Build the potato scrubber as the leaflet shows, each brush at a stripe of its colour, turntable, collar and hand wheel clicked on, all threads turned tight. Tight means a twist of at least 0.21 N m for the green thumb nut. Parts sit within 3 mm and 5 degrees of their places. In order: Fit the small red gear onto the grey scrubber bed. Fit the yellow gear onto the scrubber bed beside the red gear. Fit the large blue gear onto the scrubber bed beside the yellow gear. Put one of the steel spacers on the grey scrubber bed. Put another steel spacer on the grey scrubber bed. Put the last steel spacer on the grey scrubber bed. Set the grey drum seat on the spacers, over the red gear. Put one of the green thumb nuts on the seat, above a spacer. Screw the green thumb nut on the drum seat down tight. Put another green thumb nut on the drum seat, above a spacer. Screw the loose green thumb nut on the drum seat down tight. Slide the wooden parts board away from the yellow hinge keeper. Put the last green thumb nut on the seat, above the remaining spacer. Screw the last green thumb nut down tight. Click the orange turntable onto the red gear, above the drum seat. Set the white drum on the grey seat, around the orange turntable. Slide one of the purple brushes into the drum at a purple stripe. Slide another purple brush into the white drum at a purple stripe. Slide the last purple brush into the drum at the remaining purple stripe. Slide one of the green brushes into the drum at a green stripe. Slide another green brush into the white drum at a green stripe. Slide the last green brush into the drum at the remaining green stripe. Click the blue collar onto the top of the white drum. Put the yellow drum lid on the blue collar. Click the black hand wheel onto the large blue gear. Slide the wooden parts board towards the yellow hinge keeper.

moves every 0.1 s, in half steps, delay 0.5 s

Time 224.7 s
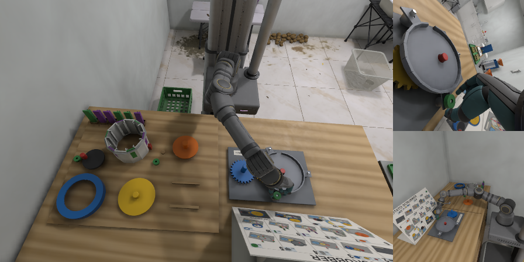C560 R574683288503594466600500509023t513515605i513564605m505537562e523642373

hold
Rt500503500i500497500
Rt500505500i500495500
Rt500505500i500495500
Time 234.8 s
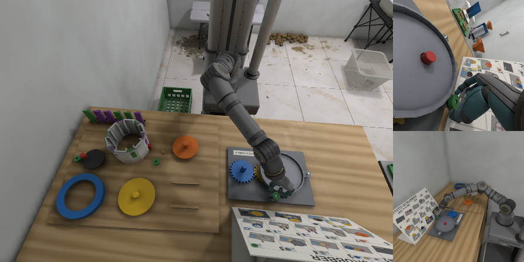C560 R574686288487594469591499458021t506516604i515563605m505537555e518630379

hold
hold
R494472500500504502500t501498500i500502500
R484450502500508502500t501497500i500503500
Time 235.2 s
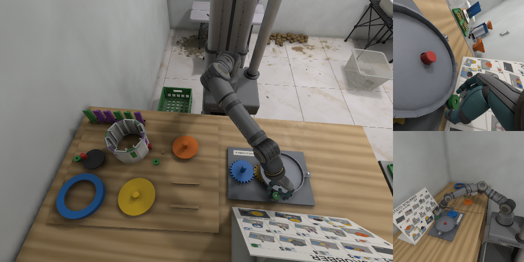C560 R574686288487594469591499458025t512514604i513566605m505537561e518630379

R456440510502522502500i500503500
R428450521502534500500
R404468531504546498500
R392482535504550498500
R388492535504552498500
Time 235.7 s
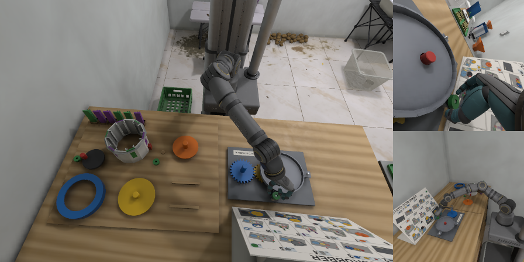C560 R573684288486594470591500458025t512513604i513565605m505537562e518630379

R388498535504552498500
R388500535504554496500
R388502535502554496500
R386504535502554496500e504460552
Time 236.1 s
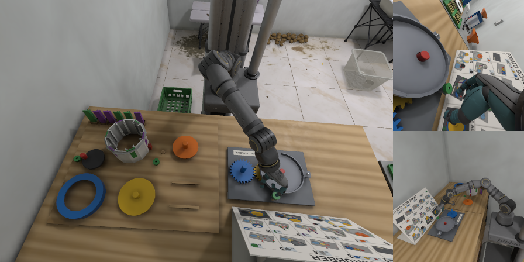C560 R563677291481595473582500443028t513511604i513567605m505537562e516622385

R388504535502552498500
R388506535504552496500
R388506535502552496500
R386508535502554496500
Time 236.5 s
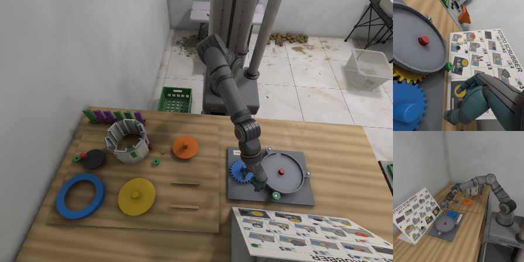C560 R544677297476595482560500420028t513511604i513567605m505537562e515610397

R386506535502554498500
R386506535502554498500
R386508535502552496500
R386508535500552496500
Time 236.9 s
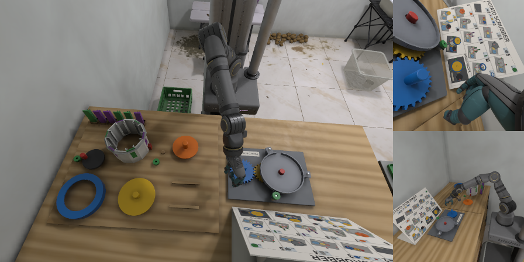C560 R529677302474596489539500408028t513511604i513567605m505537562e516606402

R386510535500552496500
R388510535500552496500
R388510535500554496500
R386510535500554496500
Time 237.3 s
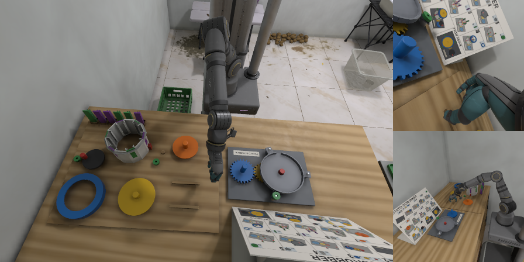C560 R510679308474597498509500400028t513511604i513567605m505537562e518603407

R386510537500554498500e486508496
R386512535498552498500
R386514537498552498500
R388514535498552498500
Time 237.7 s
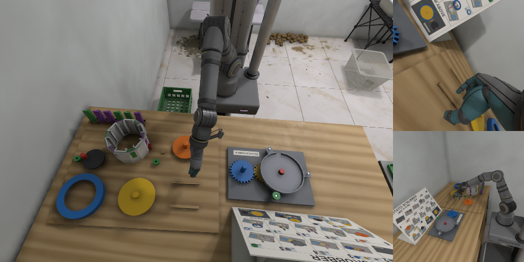C560 R495680313477597504485500401028t513511604i513567605m505537562e519602408

R394514533498548498500
R412514527498542498500
R432514521498532498500
R458512514
